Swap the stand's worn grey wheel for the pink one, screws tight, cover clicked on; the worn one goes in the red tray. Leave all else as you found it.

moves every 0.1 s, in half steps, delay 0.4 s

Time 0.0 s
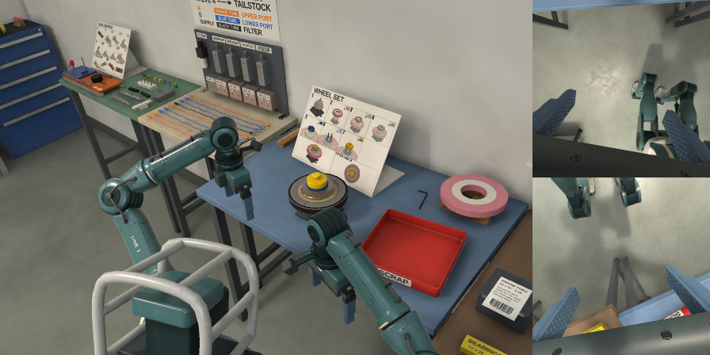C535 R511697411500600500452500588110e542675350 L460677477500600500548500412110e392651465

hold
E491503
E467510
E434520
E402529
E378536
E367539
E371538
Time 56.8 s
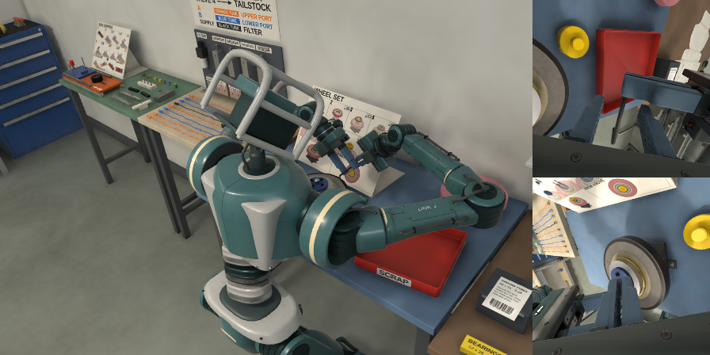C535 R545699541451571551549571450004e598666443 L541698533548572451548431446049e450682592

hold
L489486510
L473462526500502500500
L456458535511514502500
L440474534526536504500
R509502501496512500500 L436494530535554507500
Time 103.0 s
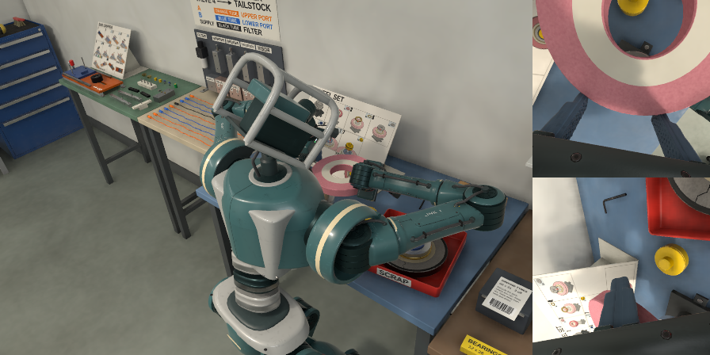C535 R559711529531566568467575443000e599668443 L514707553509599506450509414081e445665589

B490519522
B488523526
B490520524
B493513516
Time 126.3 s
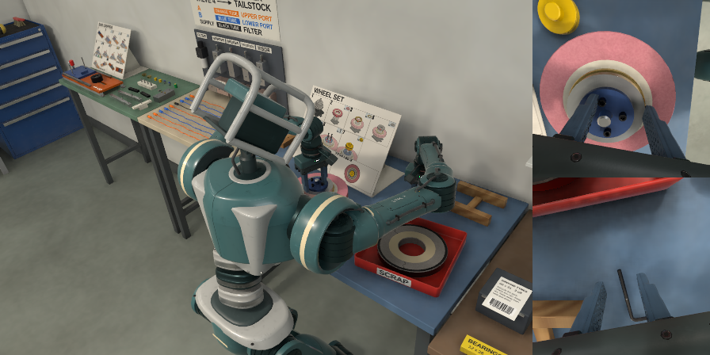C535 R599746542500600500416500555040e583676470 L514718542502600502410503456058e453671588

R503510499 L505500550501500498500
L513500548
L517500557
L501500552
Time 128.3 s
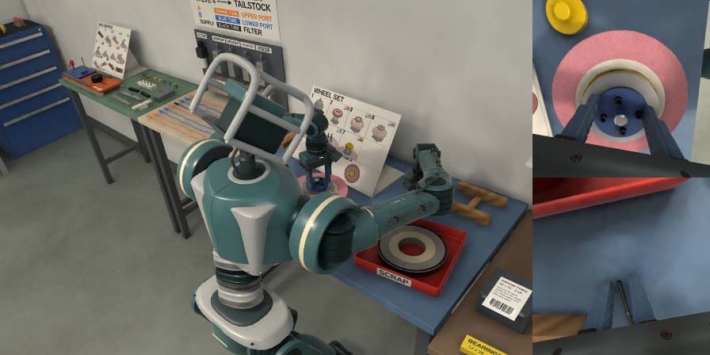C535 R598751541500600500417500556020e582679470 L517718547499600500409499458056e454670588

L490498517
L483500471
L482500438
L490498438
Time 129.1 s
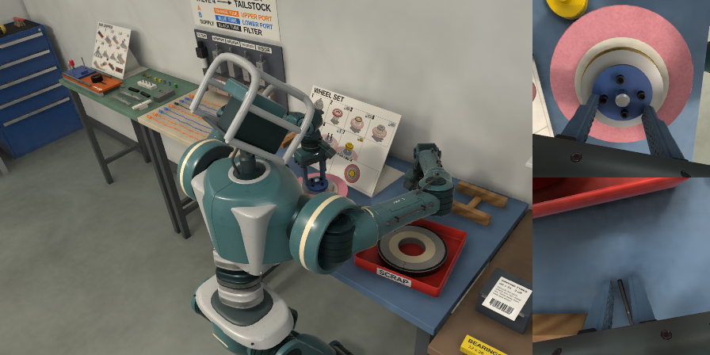C535 R599751541500600500417500556020e583679470 L514717551501600501410501457056e448671590

L509500485
L515500530
L514500562
L508502561
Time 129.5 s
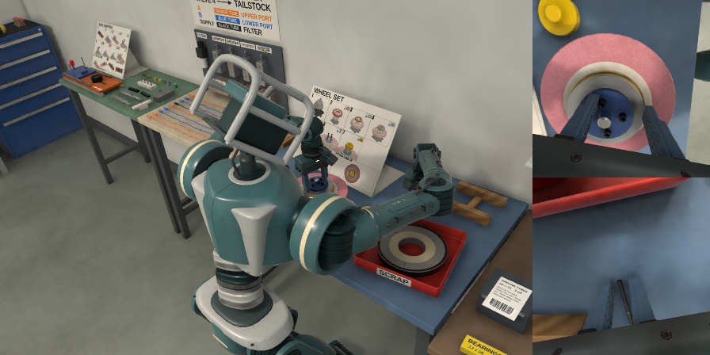C535 R599751542500600500417500556020e583679470 L515717541502600502410503457057e456669588

L503500534
hold
hold
L510500503
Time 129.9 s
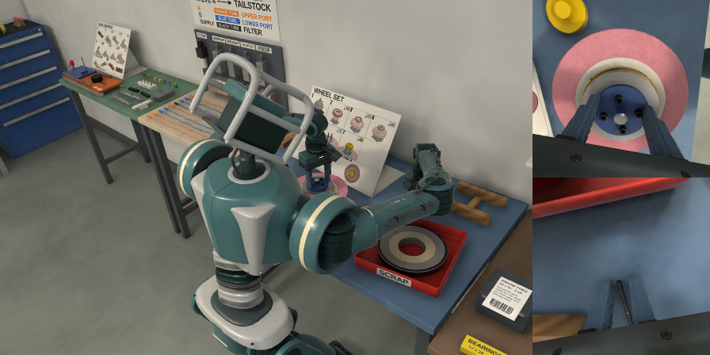C535 R598751541500600500417500556020e582679470 L516718549499600499409499459056e452670589

hold
hold
R502502501
R502504501
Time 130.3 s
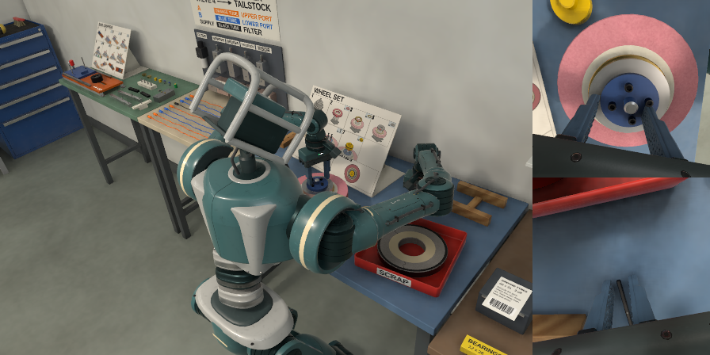C535 R599751542500600500417500556020e582679470 L517718552499600500409500458055e452670589

hold
hold
R502502501500500500480 L502500508
L502500524
L501500545
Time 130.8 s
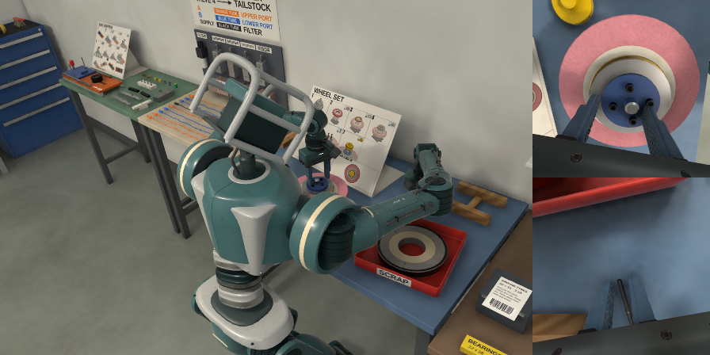C535 R599751542500600500417500556020e582679470 L517718552500600501409500458054e452670589

L499500553
L491498515
R502498501 L483498466
R501482498 L480500437
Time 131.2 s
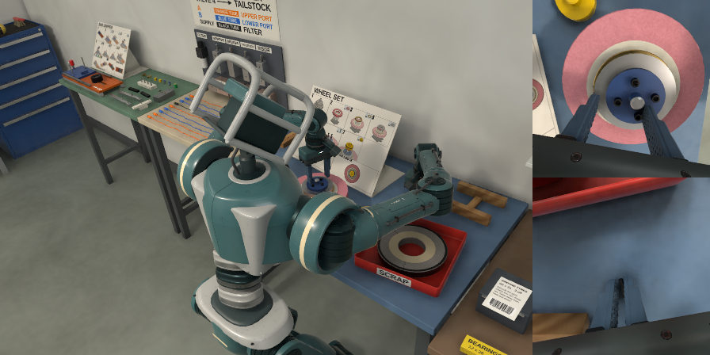C535 R599751541500600500417500556006e582679470 L517718554499600500409499458056e451670589

R501460498 L491500441
R500440500500498500500 L497500454
R498428496501496498500e510458492 L490500454
R492432490501486494500 L485500440
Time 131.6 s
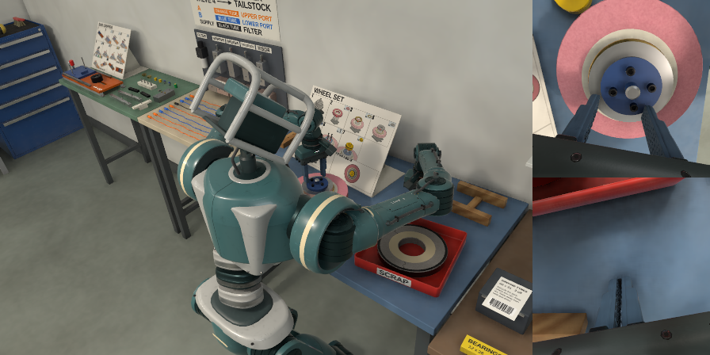C535 R599750542500600500417500556004e583679470 L513718552500600501409501458056e448671590

R488446488502474492500 L489500440
R489468487501468491500 L508502486
R488478486502464489500 L515502530e493496503
R484482488502464489500 L515502560
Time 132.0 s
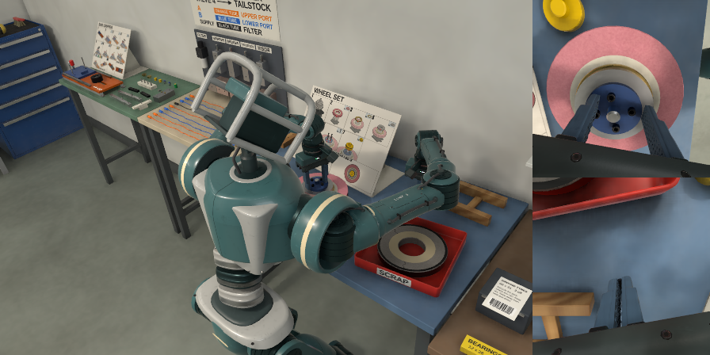C535 R599736541502600501414501551004e585671467 L514717543502600501410502457057e454671588

R488486488500464488500 L510500562
R491486488500464488500 L502500548
R490486489501466491500e507484476 L507500546
R492490490501466491500e507484476 L510500553
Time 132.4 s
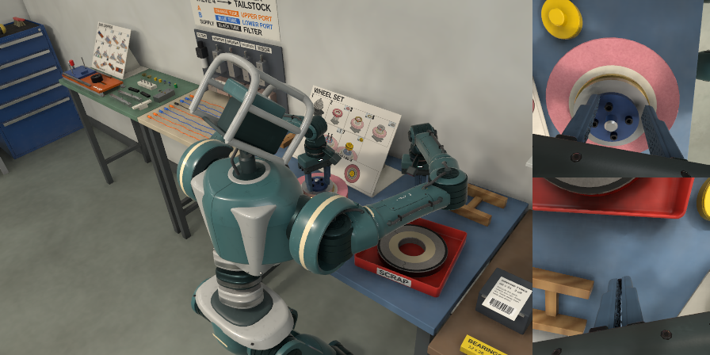C535 R596730539509600504404508527004e587667462 L517718547500600500409501458055e454670588

R488486488502464489500e507488476 L501500549
R487484490502464489500e506490478 L490496517
R489488491501464491500e505488480 L484498469
R488488488502464489500 L482502438
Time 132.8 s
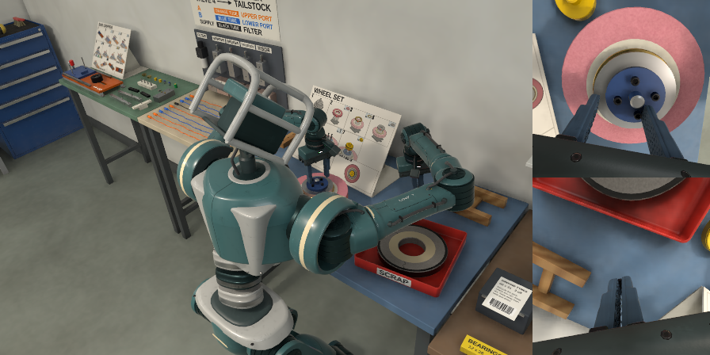C535 R594727536515599508401515500004e589664457 L517718556499600499409498459056e449670589

R487484487502466489500 L490498438
R488486488502466489500 L496500453
R488484488502466489500 L491502457
R489486491501480494500
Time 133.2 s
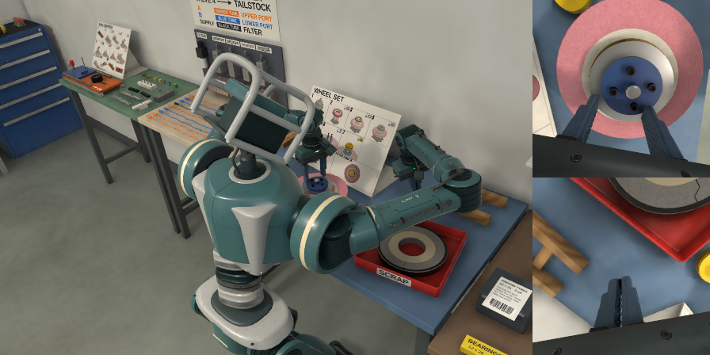C535 R591724534520597513406522476004e590662453 L514718554500600500409500458054e447670590

R493494496501494498500 L485502482
hold
L497502498
R498498499500498500500 L497502493
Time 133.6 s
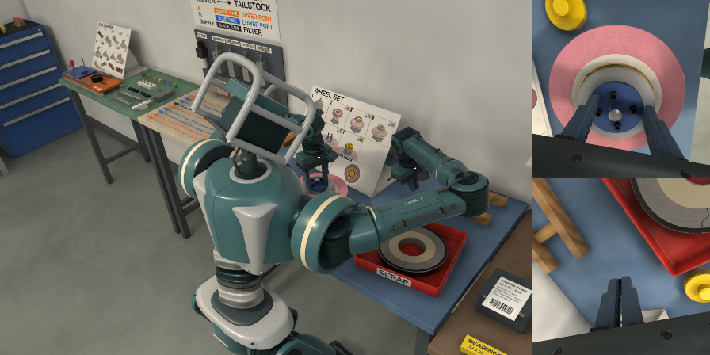C535 R589721532523595520417530454004e591661447 L514717545501600501409501458054e452670589

R493492496500486496500 L497502470
R489486491501472491500 L498502452
R487484487503464490500 L509500485
R482482487505464491500 L515500530
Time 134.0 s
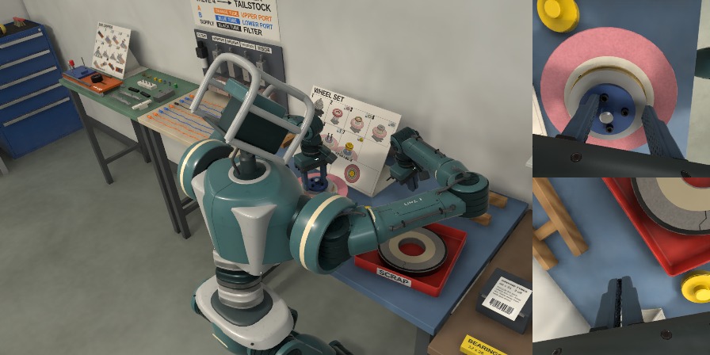C535 R588721531523595520417530453004e591661447 L513717544501600501409501458055e452670589

R480482490507464492500e502494469 L513500559
R485486493506464494500e503492464 L508502561
R486486489508464495500 L503500546
R485486491508464498500 L509498547
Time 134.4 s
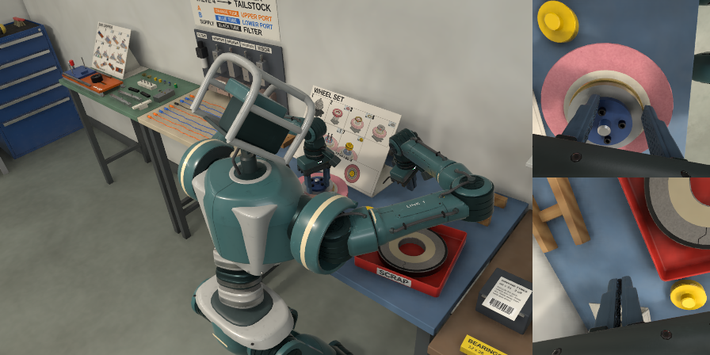C535 R586718529523593527431536437004e592660443 L516717541501600501409501458054e456670588

R485488493509464501500 L513500557
R482484491512464500500 L500500551
R480482490512464500500 L491498515e481490505
R485488493509464501500 L484500465
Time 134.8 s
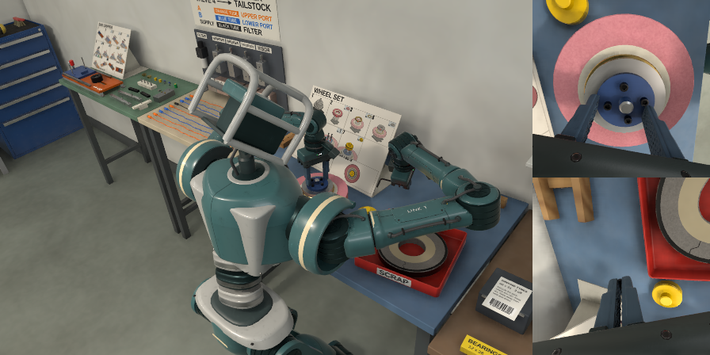C535 R582714527519590538453543423004e592659435 L517717552500600500409500458054e451671589

R483486490511464502500e496502467 L480500437
R479482488512464500500 L491498441
R481484489512464500500 L497500463
R479484488511464502500
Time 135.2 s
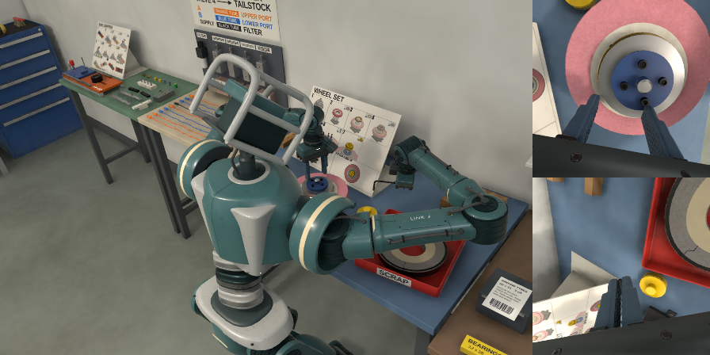C535 R578711525505587550479549416004e592662424 L514718555500600500409500458054e447670590

R478480487512464500500
R478482487512464500500
R479482485512464500500
R479482485510464499500
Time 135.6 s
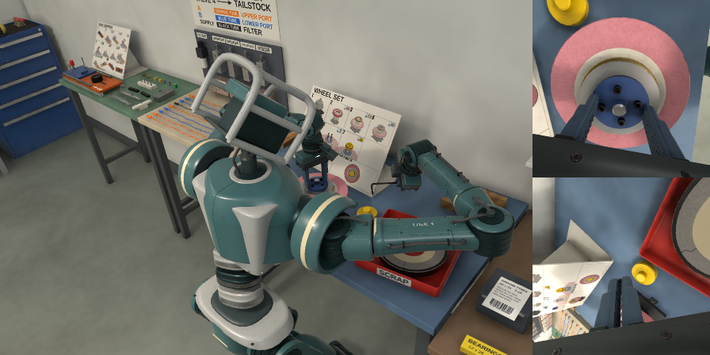C535 R575708523491583556499556417004e592662419 L515717549502600502410503457056e450669589

R479482485510464499500
R477482484512464500500
R478482482512464500500
R480482483512464500500e499502495
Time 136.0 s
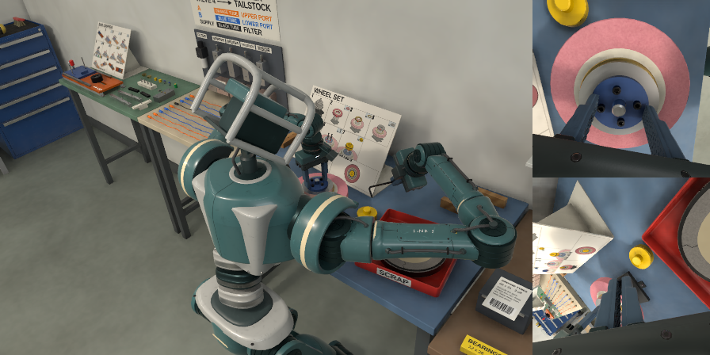C535 R570704520473577558523563426004e591665413 L515717549502600502410503457057e450669589

R480484486509466501500
R482486487507472500500
R489492491505484499500
R496496495
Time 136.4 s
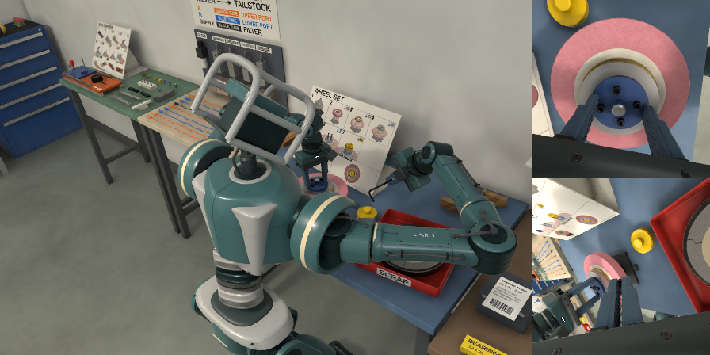C535 R566700517459573555540568439004e590667412 L515717549502600502410503458057e450669589

hold
hold
hold
hold
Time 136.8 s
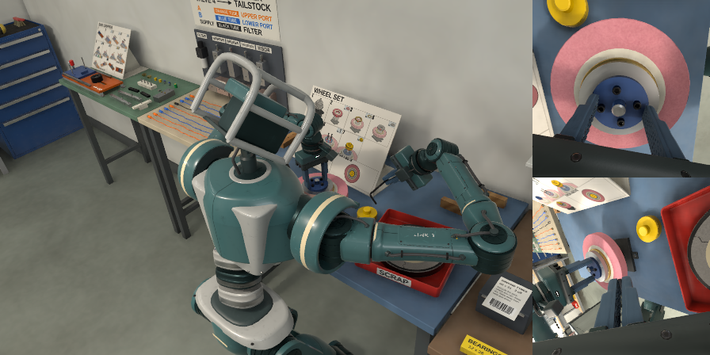C535 R563698515451570551549571450004e590667412 L515717549502600502410503458057e450669589

R495496497
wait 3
L486500477
L487500464
L484502441
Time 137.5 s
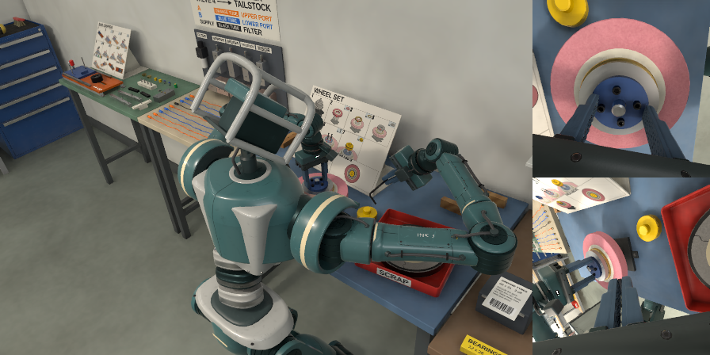C535 R563698515451570551549571450004e590667412 L515717549502600502410503458057e450669589

L489502440
L509500485
L515500530
L513500559
L508502561
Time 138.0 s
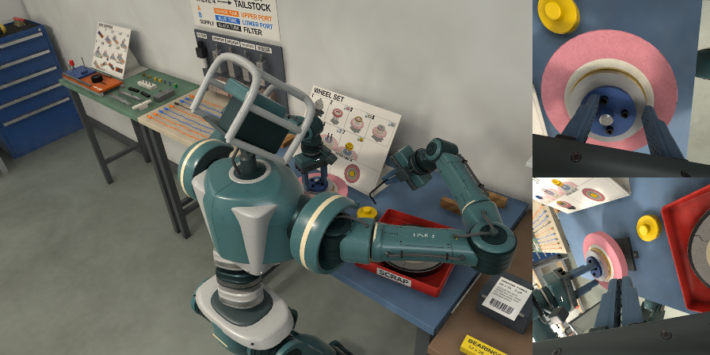C535 R563698515451570551549571450004e590667412 L514717542503600502410503457057e455669588

L503500546
L507498546
L513500557
L500502551
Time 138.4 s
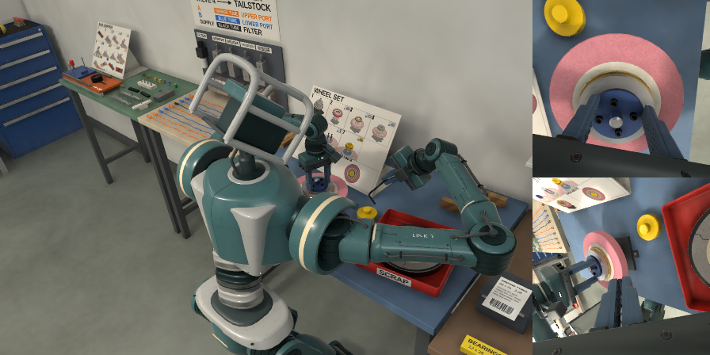C535 R562698515451570551549571450004e590667412 L517717547500600501409501458054e454670588

L490498517
L484498469
L482500438
L490500438
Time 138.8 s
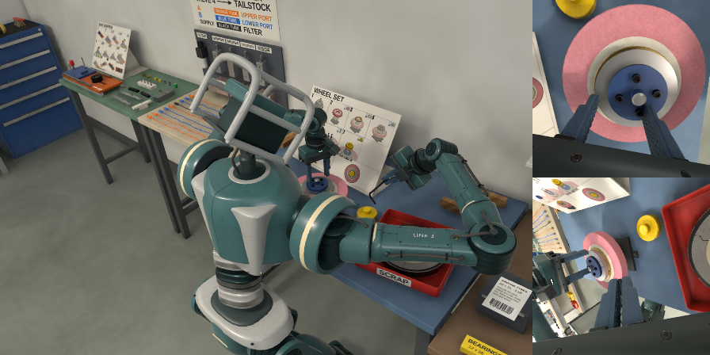C535 R563698515451570551549571450004e590667412 L517718556498600499409498459057e449670589

L497502451
L491502453
L485502440e530492492
L491500441e533492492
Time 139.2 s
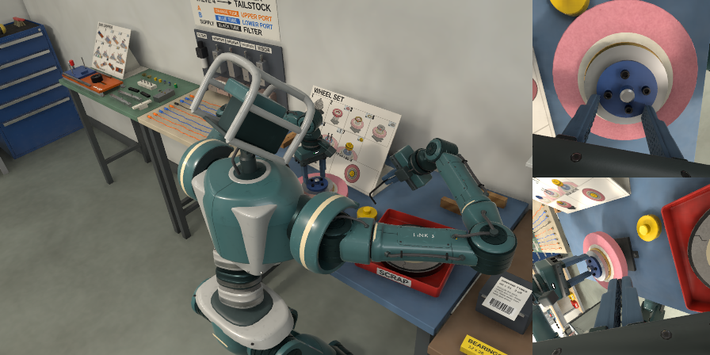C535 R563698515451570551549571450004e590667412 L513717552500600501409500458055e448671590

L509500485
L515500530
L513500559
L510500562
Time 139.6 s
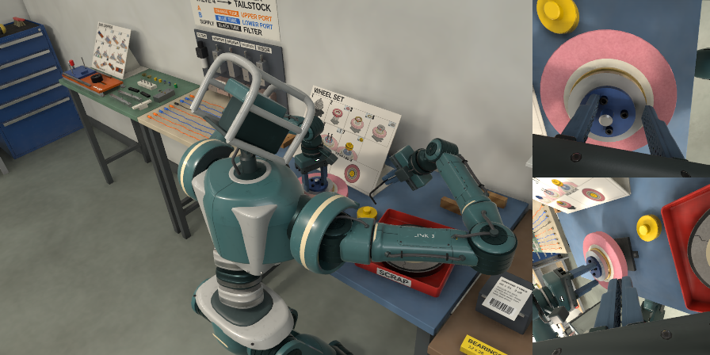C535 R563698515451570551549571450004e590668412 L514718543502600502410502457057e454670588

L504500547
L506500548
L512500561
R502502501 L501500552
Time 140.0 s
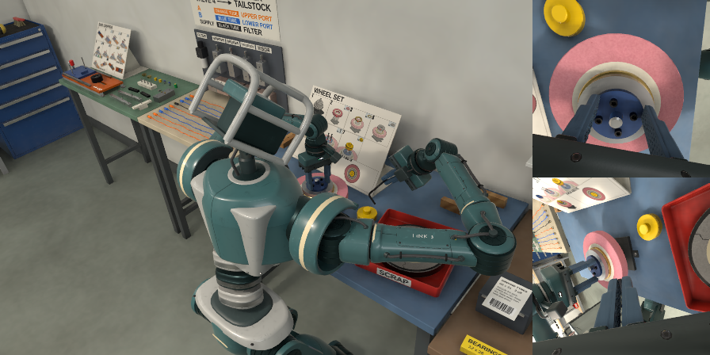C535 R562698515451570551549571450004e590668412 L517718547500600501409501458054e454670588

L491498515
L483498466
L482500438
L489498440
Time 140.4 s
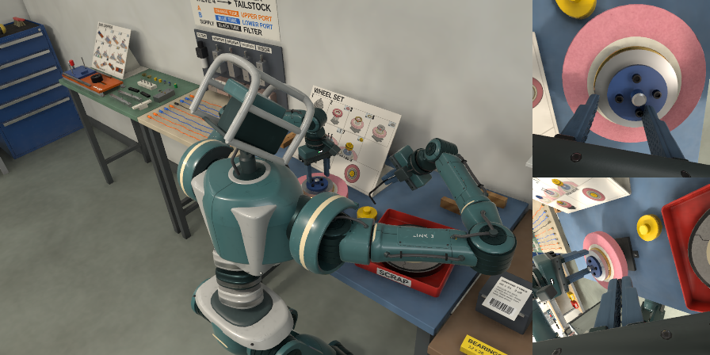C535 R563698515451570551549571450004e590668412 L517718556498600499409498459057e449670589

L496500453
L492504455
L487504441e530496492
L486498433
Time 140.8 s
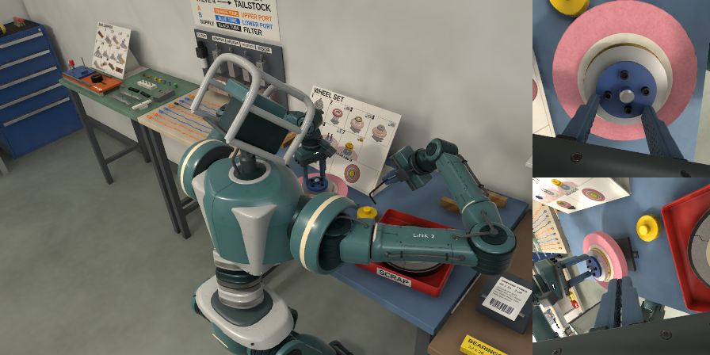C535 R563698515451570551549571450004e590668412 L514717552500600501409501458055e448671590

L495474457
L494452480
L513452517
L531476537
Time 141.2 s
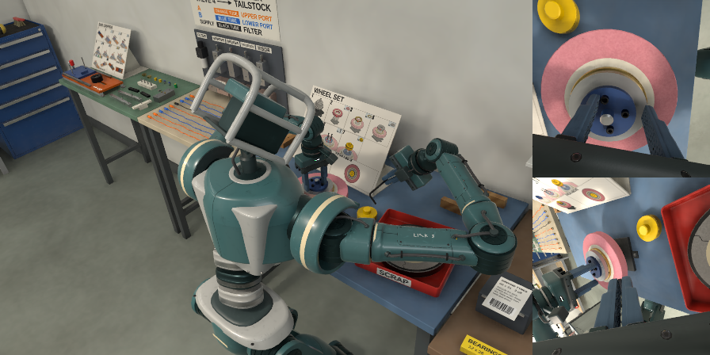C535 R563698515451570551549571450004e590667412 L515717541502600502410503457057e456669588

L526492527
L509496508
hold
hold
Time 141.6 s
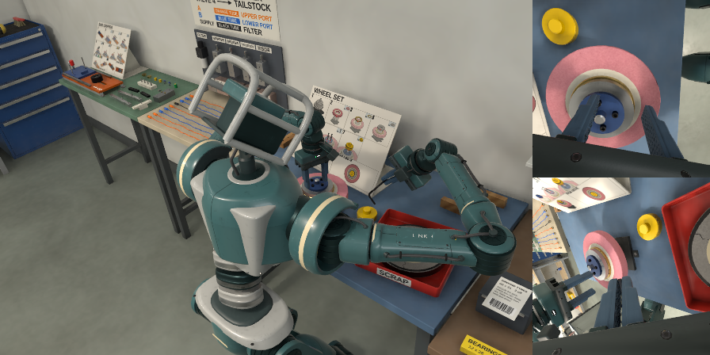C535 R562698515451570551549571450004e590667412 L515710539501600501409501458054e457666587

hold
hold
L499468497495488501500
L500438496486474503500
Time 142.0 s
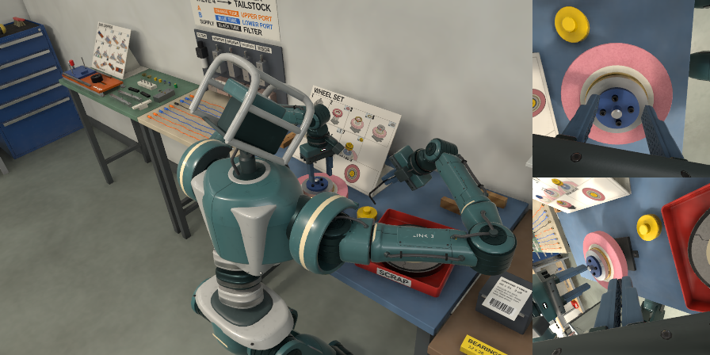C535 R562698515451570551549571450004e590667412 L518708543500600500409500458054e458666587

L501446494476454504500
L502470492469436505500e472498509
L504480493465430507500
L504478493465428507500
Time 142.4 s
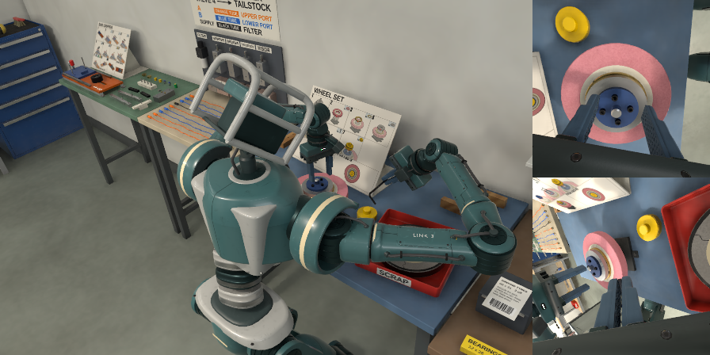C535 R563698515451570551549571450004e590667412 L518704542500600497412498452054e458663587

L507476492464428506500
L509476493464428506500
L508478495464428506500
R495500504 L508476495464430506500
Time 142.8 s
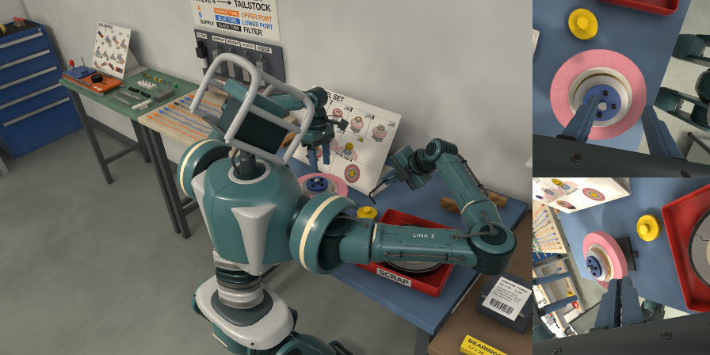C535 R563698515451570551549571450004e590668412 L519696541502596474444479420054e451664589

R471500529 L509476496465430507500e446504505
R444500558 L511476497465428507500e445496502
R431500573 L512478500464428506500
R428500573e507488589 L514486497465434507500
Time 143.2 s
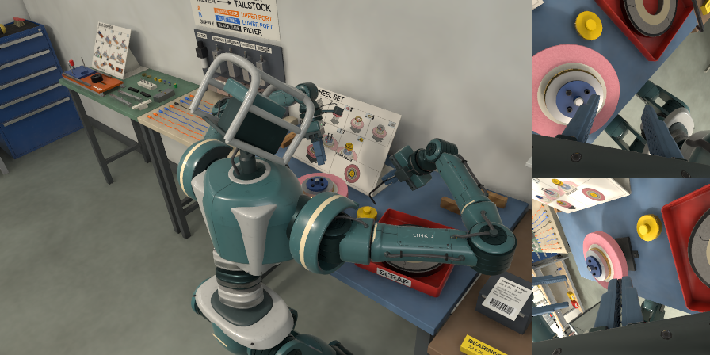C535 R563698515451570551549571450004e590668412 L521691539519586454495454412054e441667590

R430498570e502484585 L526514480476456504500
R440498562e496484580 L535540470489480503500
R466500538 L523532477497494501500
hold
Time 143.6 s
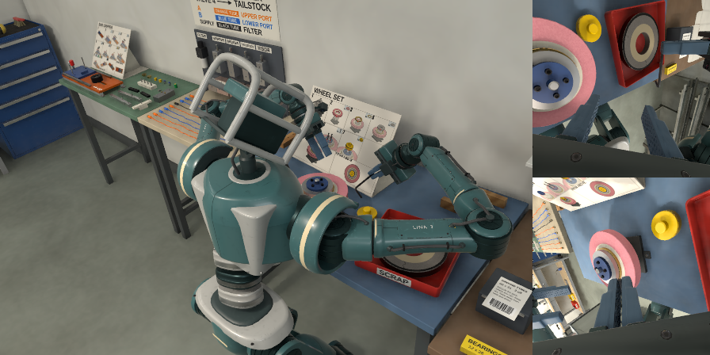C535 R550698528451571551549571450004e593666429 L523686539543574449540433437054e430667591

R498498499 L501500498
hold
L500502500499498502466
L497512489495494504500
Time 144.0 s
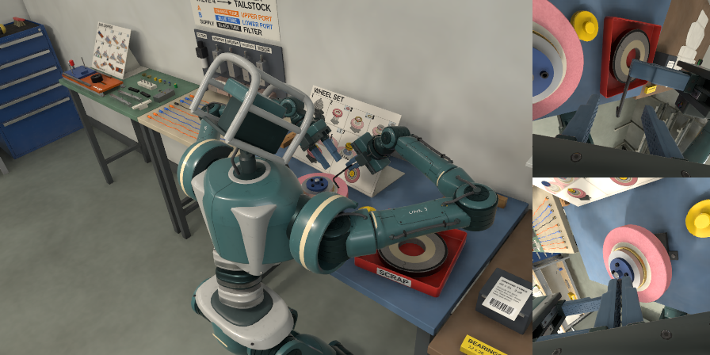C535 R540698538451571551549571450004e593663440 L528692534549571450550430449054e433669591

L496524479493490508500
L500530477495490509500
L506528478496494507500
L511526481
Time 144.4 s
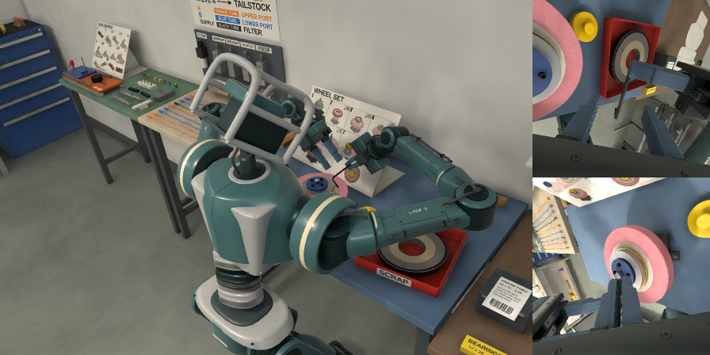C535 R539698538451570551549571450004e593664440 L529692534550571450551430451048e433669591

L514522485500498500500
L509518489
hold
R500498500499500502500
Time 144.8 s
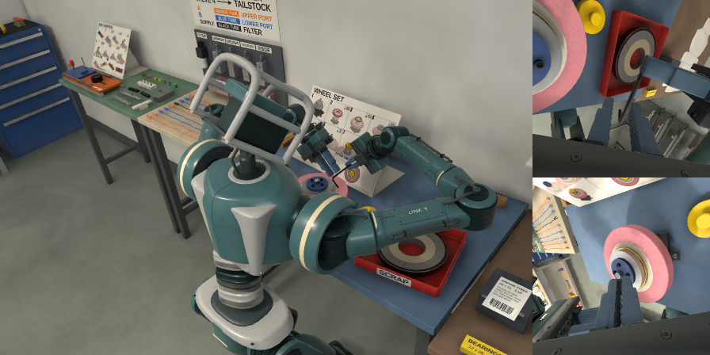C535 R540698538451570551550571450004e593664439 L529698529549572450557431456020e435670591

hold
R500500500
L500502500500500500480
hold
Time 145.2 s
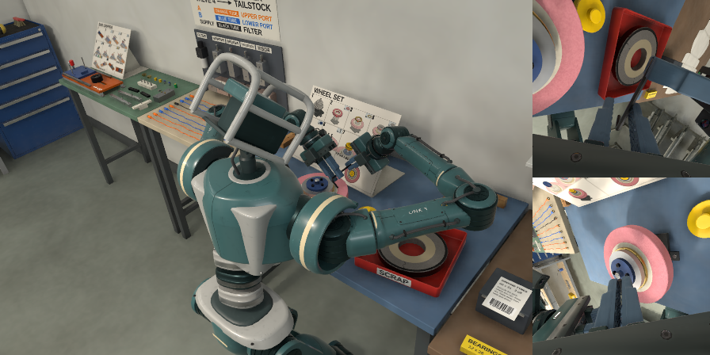C535 R539698538451570551549571450004e593664440 L531701527549571450557430457021e438671591

hold
hold
hold
hold
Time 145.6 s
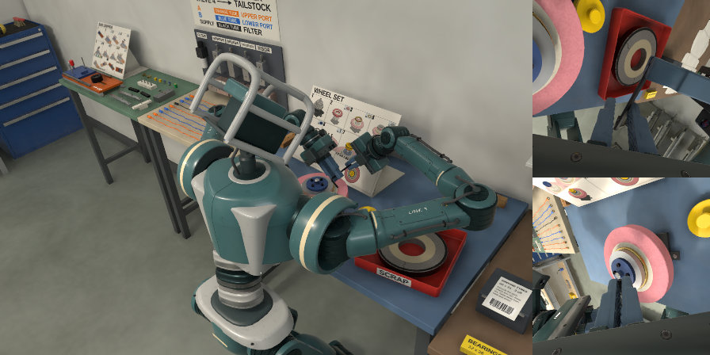C535 R539698538451570551549571450004e593664440 L531701527549571450557430457011e438671591

R500500500500500500500
hold
hold
hold
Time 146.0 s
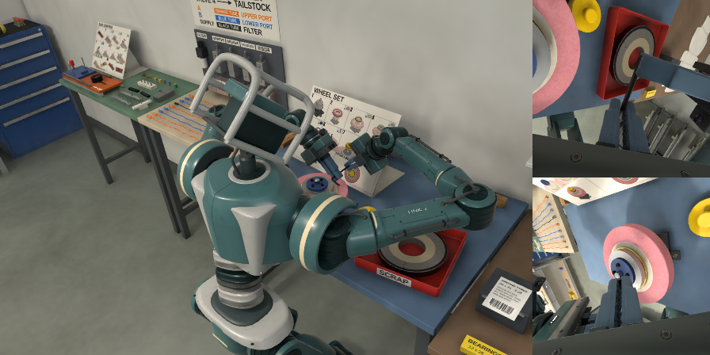C535 R539699539450570551549571450004e592664440 L531700526550571450555429455006e438671591

R504494498500500500516
hold
hold
hold
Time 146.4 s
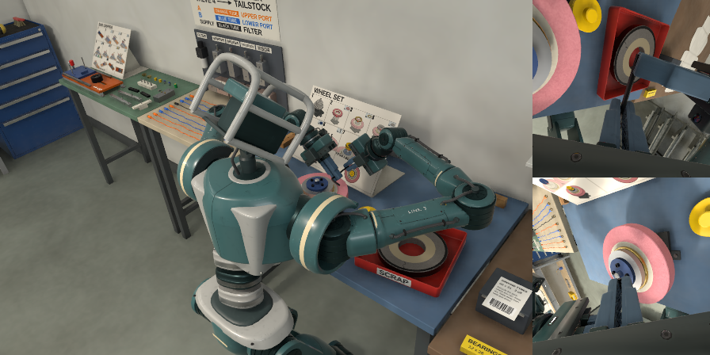C535 R538699539450570550549571450004e592664441 L531700526550571450555429456005e438671591

hold
hold
R501498498
R518478483501502498500
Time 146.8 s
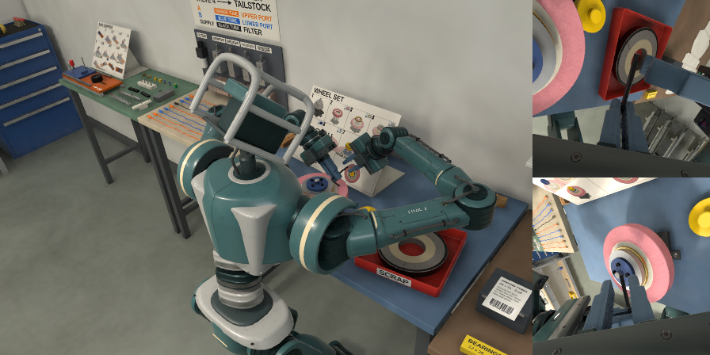C535 R539699539450570550549571450020e592664441 L531701527549571450557430457005e438671591

R539452463498506499500
R553458443488522500500
R556482434474544501500e495462427
R554504430464560502500
R552514429460566501500
R552520429460566501500
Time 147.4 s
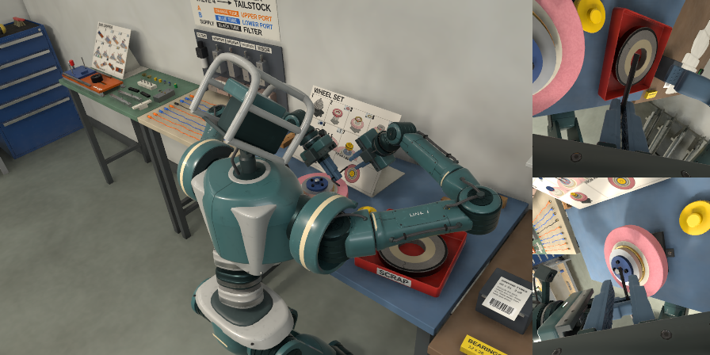C535 R545692533453571551547570446020e593662435 L531701527549571450557430457005e438671591

R552520429460568501500 L501500503502500501500
R549520427458568500500 L498502531515500514500
R549520427458568500500e491478480 L494504569531500530500
R550520425458568500500 L492506595545500541500
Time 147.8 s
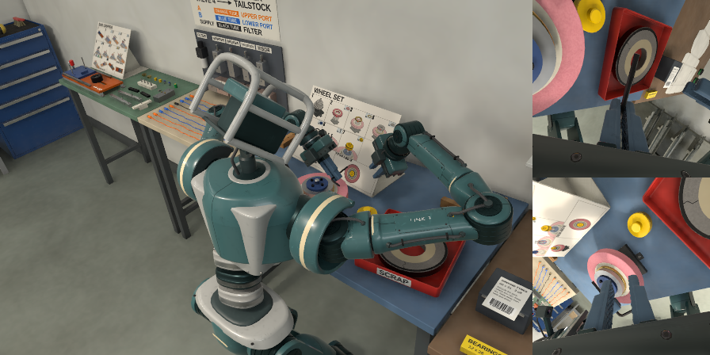C535 R558693515478586545509548413020e590655418 L531701527549571450557430457005e438671591

R548518424460568501500 L490506610553500548500
R542514430462562501500 L490508610553500548500
R534512439467552501500 L488512602549500543500e555452482
R521508461478534501500 L491526569534500530500e535476488
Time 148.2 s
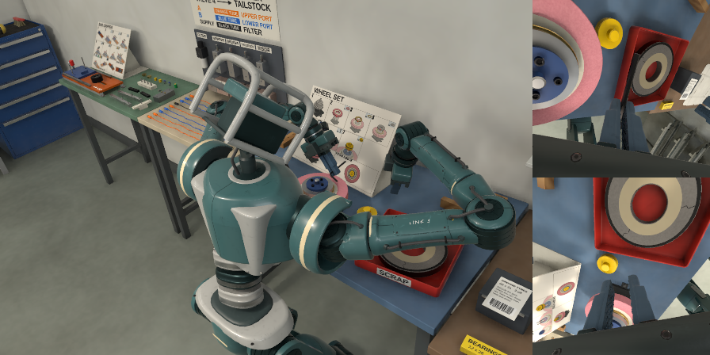C535 R568697501494596527466523409020e589652414 L530701537538585463567447447005e440667590

R508504486491512499500 L495540527515498514500e516502496
L499534506e504510500
hold
hold
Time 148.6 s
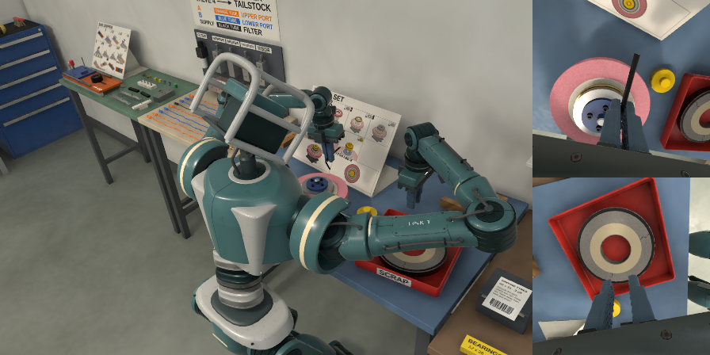C535 R576700486499600503430501429020e588651411 L528704560507600498577493436005e452656588

hold
R500500500
hold
R502500501
hold
